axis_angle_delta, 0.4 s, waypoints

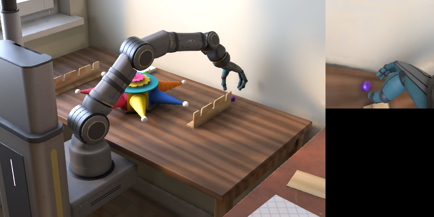R 636 -147 57, 0 0 -100, 77 -64 0, 42, tips 12 12 104, 20 67 106, 5 67 105. Base. Camera -812 -1034 844, 68 57 -46, 65 -76 1

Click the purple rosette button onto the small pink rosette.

position: 0.5 0.2 -4.2; rotation: -0.03 0.08 -1.00 0.5; gripper: 3.3; thumb: 0.0 0.5 0.0; index: 0.0 -0.5 0.0; middle: 0.0 -0.5 0.0
base: 0.0 0.0 0.0
